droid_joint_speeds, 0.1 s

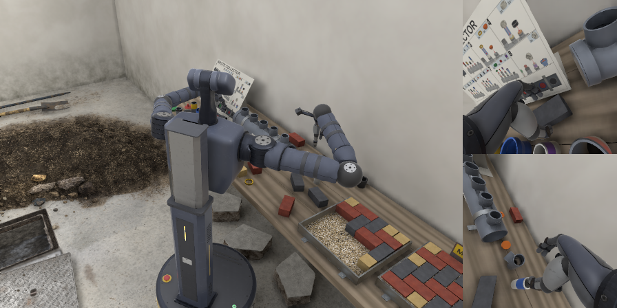R joints 94 96 -72 131 82 -76 37, 410 -379 1008, 0 0 -100, 100 -1 0, 54, tips 15 12 124, 24 81 126, 6 81 125, -10 40 66, -22 39 59. L joints 77 37 -77 58 76 -52 4, 734 279 845, 0 0 -100, -96 28 0, 66, tips 15 -7 124, 24 -87 126, 6 -88 126, -10 -40 66, -21 -39 59. Torso joints 606. Base. Camera -1034 -565 1875, 76 32 -56, 40 -91 2

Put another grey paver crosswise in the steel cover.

[0.00, -0.01, 0.00, -0.01, 0.00, 0.00, 0.00, 0.44, 0.000, 0.000, 0.000, 0.000, 0.000, 0.000, 0.000, 0.000, 0.000, 0.000, 0.000, 0.000, 0.000, 0.000, 0.000, -0.04, -0.03, 0.00, -0.05, 0.00, 0.04, -0.02, 0.31, 0.000, 0.000, 0.000, 0.000, 0.000, 0.000, 0.000, 0.000, 0.000, 0.000, 0.000, 0.000, 0.000, 0.000, 0.000, 0.000, 0.000, 0.000, 0.00]
